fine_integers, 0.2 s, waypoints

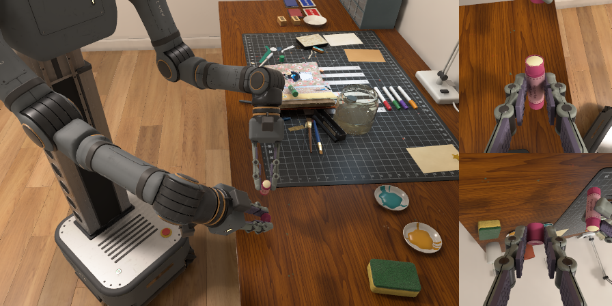R 670 17 153, 22 68 -70, -80 54 27, 20. L 600 123 125, 44 -51 -74, -76 -65 -2, 20. Camera 928 -361 755, -49 54 -68, 74 67 0
67016,1671,15333,-10461,22556,7708,2047,60004,12329,12522,24345,-11397,9507,2001

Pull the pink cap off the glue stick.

69408,-1902,10008,-9306,23355,4747,29,60001,12343,12528,24341,-11395,9511,11
